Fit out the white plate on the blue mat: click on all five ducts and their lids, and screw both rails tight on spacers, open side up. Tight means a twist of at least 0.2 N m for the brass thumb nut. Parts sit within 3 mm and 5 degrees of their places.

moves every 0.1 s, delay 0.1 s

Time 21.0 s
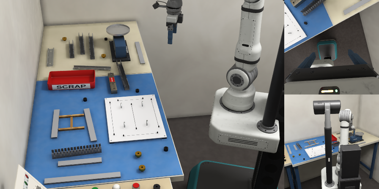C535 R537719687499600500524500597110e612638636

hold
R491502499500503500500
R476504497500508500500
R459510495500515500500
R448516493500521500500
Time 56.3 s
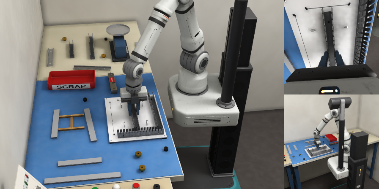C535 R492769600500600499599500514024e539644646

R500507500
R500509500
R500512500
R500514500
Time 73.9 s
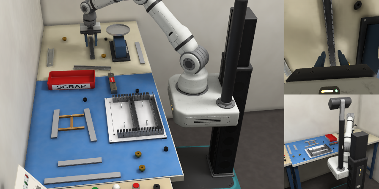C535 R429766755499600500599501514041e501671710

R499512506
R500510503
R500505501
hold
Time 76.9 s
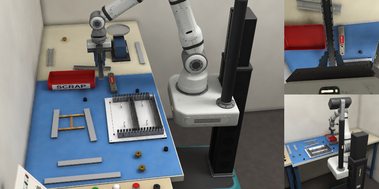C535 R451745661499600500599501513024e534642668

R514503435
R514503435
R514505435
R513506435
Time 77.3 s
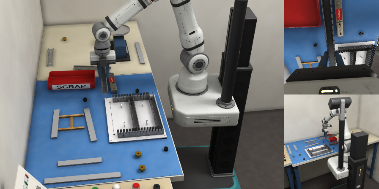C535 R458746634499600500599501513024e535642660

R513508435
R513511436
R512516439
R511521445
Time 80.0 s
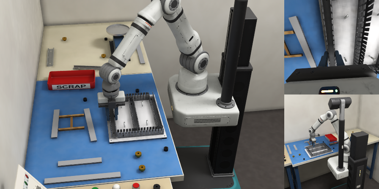C535 R469768590500600499599501513024e525652637

R500505500
R500507500
R500509500
R500511500
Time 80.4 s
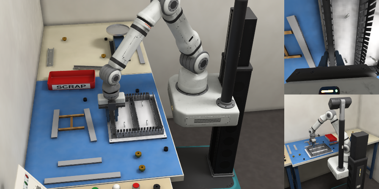C535 R469770590500600499599500513024e524652636

R500514500
hold
hold
hold
R499506500
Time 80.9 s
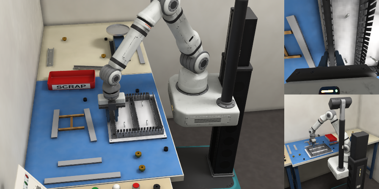C535 R469770590499600499599501513024e524652636

R500500500
R500499500
R500498500500500500510
R500498500500500500509
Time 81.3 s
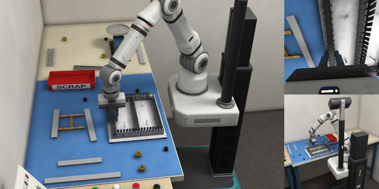C535 R469770590499600499599501513024e524652636

hold
hold
R500500500
hold
hold
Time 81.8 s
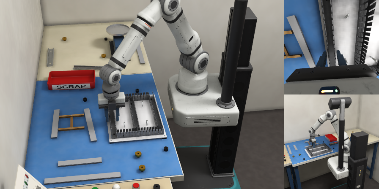C535 R469769590499600499599501513033e524652636

hold
R500487501
R499475500
R496473497500499500500
R490480492500498500508
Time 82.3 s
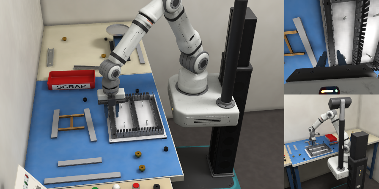C535 R469761589499600499599501514033e527650639

R477490482500497500500
R467498473500495500500
R463507469500494500500
R465512471500495500500
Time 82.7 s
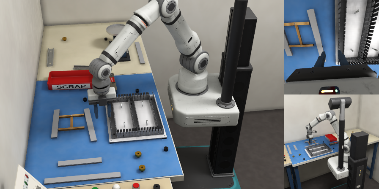C535 R458759581500600499598501519041e522654635

R476517480500496500500
R486521489
R495520496
R499515499
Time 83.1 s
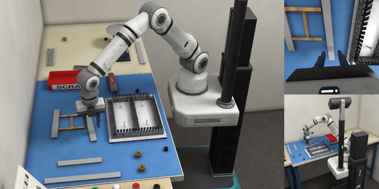C535 R449768573500600499597500524041e511665626

R501508500
R500502500
hold
hold
hold
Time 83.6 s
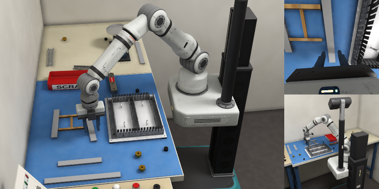C535 R449770573500600499597500524041e511665625

R499503504
R498506507
R497508507
R498508505500500500489
R499508503
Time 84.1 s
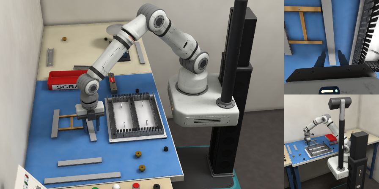C535 R448772575500600499597501524041e510666626

R500506502
R500503501
R500501500
R500500500500500500470
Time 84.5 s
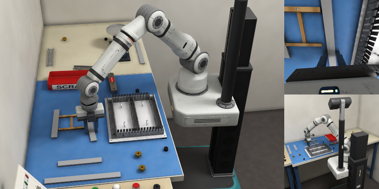C535 R448775576500600499597501524030e509666626

hold
hold
hold
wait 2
R500485500
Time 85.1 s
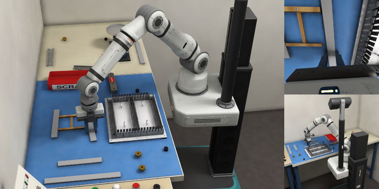C535 R448775576500600499597501524024e509666626

R501470500
R505465501
R511469503
R528474508500502500500
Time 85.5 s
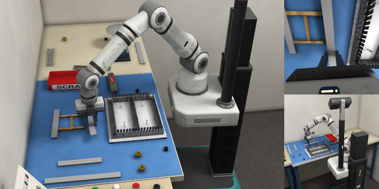C535 R449765576499600499597501524024e512663628

R545479512500503500500
R556485515500504500500
R558492516500504499500
R559498516500504499500
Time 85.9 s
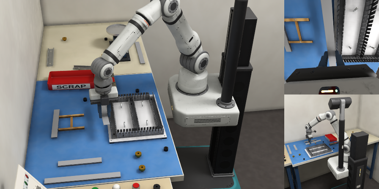C535 R469756582499600499598501519024e530649638

R558503516501504499500
R549509514501503499500
R535514510500502499500
R519515505
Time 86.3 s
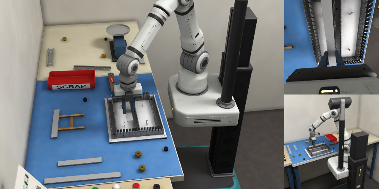C535 R489757588499600499599501515024e540644644

R507512502
R501507500
R500504500
R500502500
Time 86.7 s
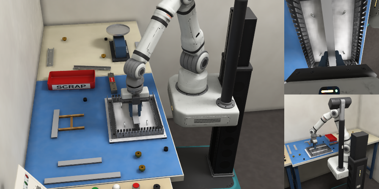C535 R494762589500600499599500514024e541644643

R500502500
hold
hold
hold
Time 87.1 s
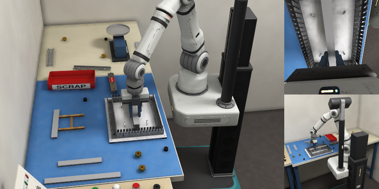C535 R494763589500600499599500514024e540644643

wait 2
R500502500
R500504500
R500504500
R500504500
R500505500
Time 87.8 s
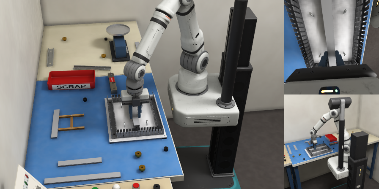C535 R494764589500600499599500514024e540645642

R500506500
R500508500500500501500
R500510500
R500513500
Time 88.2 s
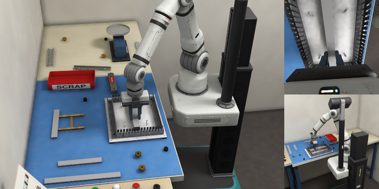C535 R494766589500600499599500514024e539645641

R500515500
R500516500
hold
hold
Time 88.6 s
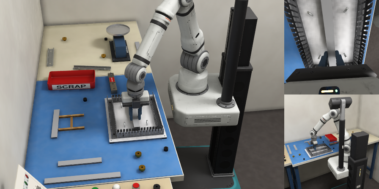C535 R494767589499600499599501514024e539645641

R500507500
R500500500
R500498500
R500498500501500499510
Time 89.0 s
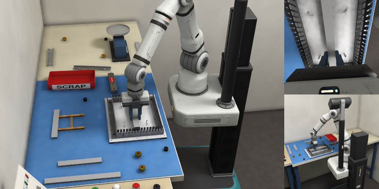C535 R494767589499600499599501514024e539645641

R500498500501500499508
hold
hold
R500500500500500500500
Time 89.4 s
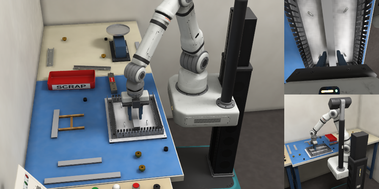C535 R494766589500600499599500514032e539645641

hold
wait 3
R500487500500499500500
R498473497500497500509
R490469487500490500500
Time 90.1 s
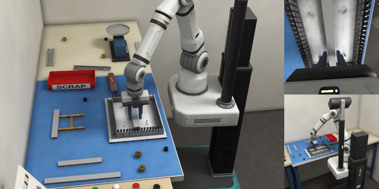C535 R494765589500600499599500514032e540645642

R480475474500481500500
R470483462500473500500
R466489456500467500500
R466495455500465500500
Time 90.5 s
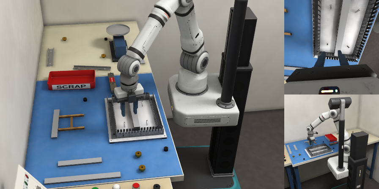C535 R486753579500600499592501539041e538646639

R467499456500464500500
R469501458500464500500
R469503459500464500500
R468507458499464500500
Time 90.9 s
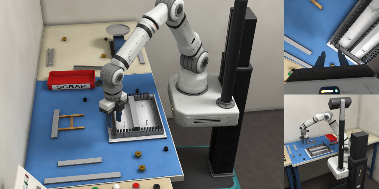C535 R472752560500600500560500580041e527656625

R467510457499465501500
R467515456499466501500
R469520458500469500500
R477527469500476500500
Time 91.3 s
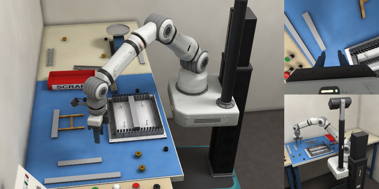C535 R459756541500600499511501599041e515673611

R486530482499485501500
R494523492499493501500
R498516498
R500509500
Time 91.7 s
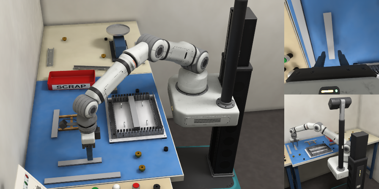C535 R452768532500600499486501599041e508688602

hold
hold
R500500500
hold
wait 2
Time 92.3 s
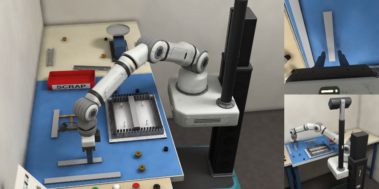C535 R452770532500600499486501599041e508688602

R496502499
R493505498
R492508499
R494509499500500500489
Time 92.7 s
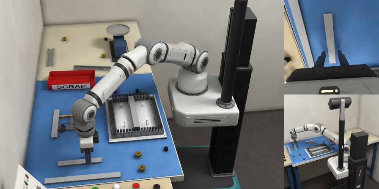C535 R450771532500600499486501599041e507690602

R497508499
R499506499
R499502500
hold
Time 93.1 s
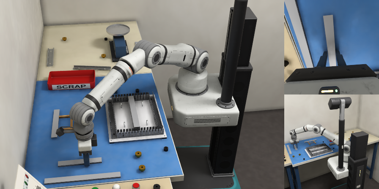C535 R448774531500600499486501599030e506693601

hold
R501500500500500500470
hold
hold
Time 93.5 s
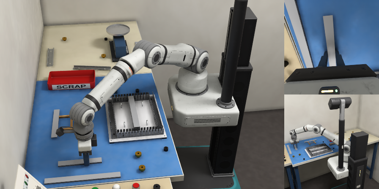C535 R448775531500600499486501599025e506693601

hold
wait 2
R500483500
R500466502
R504457509
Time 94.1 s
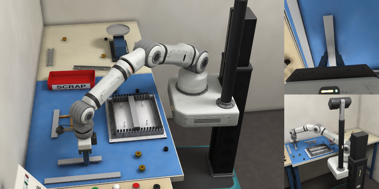C535 R448770531500600499486501599024e506693601

R509460519
R516465535
R522472550
R526479558
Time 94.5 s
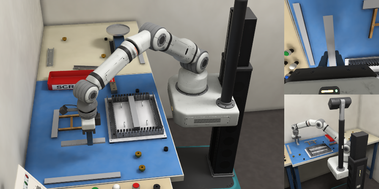C535 R454753546500600499486501599024e514671614

R528485560
R528489561
R528492561
R528495561
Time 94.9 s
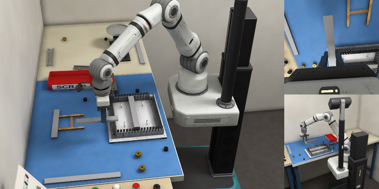C535 R466748571499600499486501599024e527653633

R528497561
R527498562
R527500561
R528504561
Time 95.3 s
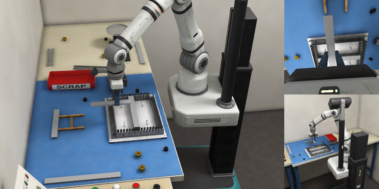C535 R476747595499600499486501599024e537645646

R528506561
R527510560
R526515558
R522522550
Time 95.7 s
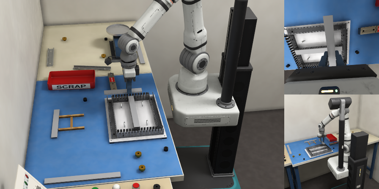C535 R489752624499600499487501599024e554638663

R517527539
R509524522
R503516508
R500509501
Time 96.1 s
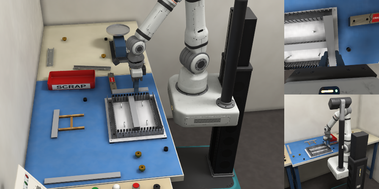C535 R494761634499600499487501599024e555638665

R500505500
R500502500
hold
hold
R500500500
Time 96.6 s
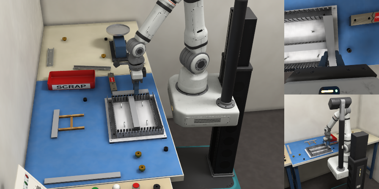C535 R494763634499600500487500599024e553638664

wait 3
R500502500
R499504500
R499505500
R500505500
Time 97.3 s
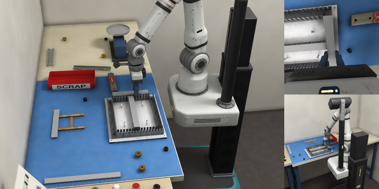C535 R494764634499600500487500599024e552639664

R501505500
R500505500
R500508500
R500510500
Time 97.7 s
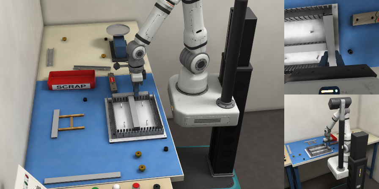C535 R494767634499600499486500599024e550639663

R500512500
R500515500500500500500
hold
hold
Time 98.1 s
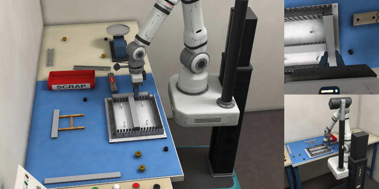C535 R494767634499600499486501599024e549639662

hold
R500506500
R500500500
R500498500
R500498500500500500510
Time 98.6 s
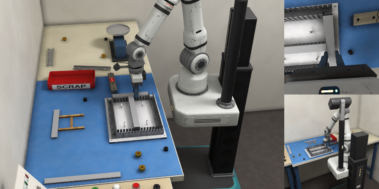C535 R494767634499600499486500599024e550639663

R500498500500500500508
hold
hold
hold
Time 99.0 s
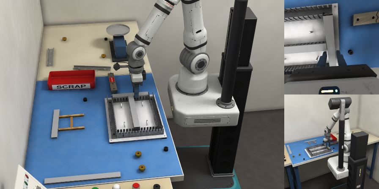C535 R494767634499600499486501599032e550639663

hold
R500486501
R498471504500502500509
R493466517500508500500
R486470533500514500500
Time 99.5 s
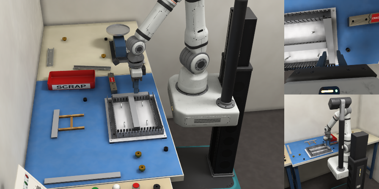C535 R493759636499600499489501599038e555638665

R481477547500518500500
R481483556500522499500
R482488561501525499500
R485492563501527500500
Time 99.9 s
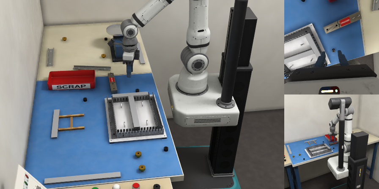C535 R486749656500600498517502598041e561638669

R490496565501528500500
R494498566501529500500
R498501566501530500500
R504504565501530500500
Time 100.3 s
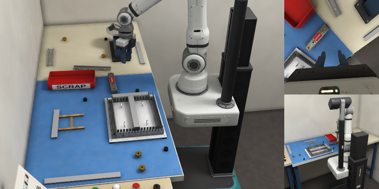C535 R481747684499600499556502583041e559638670

R509506565501530500500
R513508564501529500500
R519511562501528500500
R523515560502526499500
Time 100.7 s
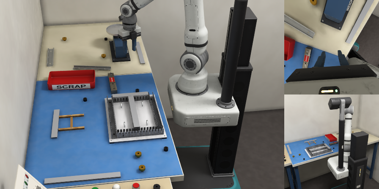C535 R485750711499600498586502552041e554638675

R526520556502524499500
R526526550501521500500
R521532536501516500500
R514535521501511500500
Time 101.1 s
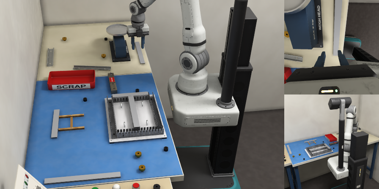C535 R496759734499600499598501521041e549640684

R506530508
R502520502
R500510500
R500504500
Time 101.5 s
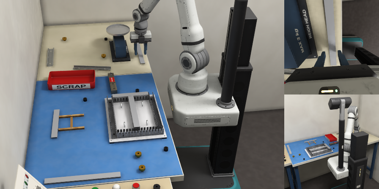C535 R498770737499600500599501514041e543642692

hold
hold
hold
R500502504500501500500
R501505508
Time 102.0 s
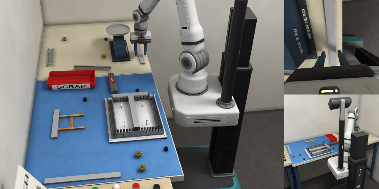C535 R498770737499600500599501514041e542643692

R501508509
R501509506500500500489
R500508503
R500506502
